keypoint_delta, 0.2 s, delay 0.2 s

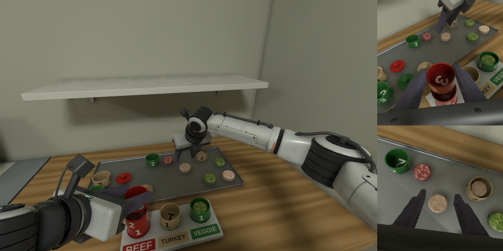R -16 395 560, -20 85 49, 92 0 39, 60. L -138 333 308, 27 57 78, 95 0 -32, 59. Base. Camera 466, 0 41 91, 100 0 0

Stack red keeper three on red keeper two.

R499500500500500500500500500 L501500499495501500504501498
